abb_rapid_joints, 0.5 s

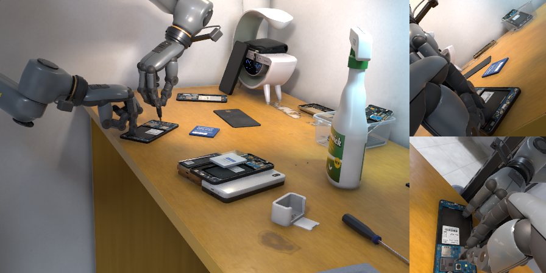R joints 58 20 -63 46 88 -102 -140, 545 -143 64, 1 0 -100, -99 11 -1, 0, tips 17 38 123, 24 53 124, 6 55 124, -14 43 56. L joints 10 1 -66 65 -66 -46 97, 464 -154 16, 46 -13 -88, -85 23 -48, 0, tips 23 -44 81, 23 -40 120, 6 -44 75, -13 -40 67. Torso joints 722. Base. Camera -174 -1048 377, 65 68 -32, 73 -68 4
T_ROB_R: MoveAbsJ [58.3,20.2,-62.6,46.2,88.3,-102.3,-139.6], vmax, fine, tool0;
T_ROB_R: g_MoveTo 0.0;
T_ROB_R: Set_thumb [16.8,38.4,122.6];
T_ROB_R: Set_index [24.1,53.3,123.9];
T_ROB_R: Set_middle [5.6,55.5,124.3];
T_ROB_R: Set_ring [-13.6,43.1,56.3];
T_ROB_L: MoveAbsJ [10.5,1.1,-66.0,65.2,-66.3,-45.5,97.5], vmax, fine, tool0;
T_ROB_L: g_MoveTo 0.0;
T_ROB_L: Set_thumb [23.5,-44.0,80.6];
T_ROB_L: Set_index [22.9,-40.0,120.2];
T_ROB_L: Set_middle [5.6,-43.7,75.1];
T_ROB_L: Set_ring [-13.1,-40.5,66.6];
Set_torso [722.1];
Set_base [0.0,0.0,0.0];

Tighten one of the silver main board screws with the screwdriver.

T_ROB_R: MoveAbsJ [42.5,36.9,-49.1,71.0,94.2,-75.6,-86.0], vmax, fine, tool0;
T_ROB_R: Set_thumb [17.8,60.9,112.8];
T_ROB_R: Set_index [24.1,45.5,120.1];
T_ROB_R: Set_middle [5.6,38.5,114.4];
T_ROB_R: Set_ring [-13.5,43.2,56.3];
T_ROB_L: MoveAbsJ [10.8,0.9,-66.0,63.9,-66.3,-45.3,98.0], vmax, fine, tool0;
T_ROB_L: Set_thumb [23.5,-43.9,79.9];
T_ROB_L: Set_index [22.9,-35.9,118.2];
T_ROB_L: Set_middle [5.6,-43.6,75.6];
T_ROB_L: Set_ring [-13.1,-40.5,66.5];
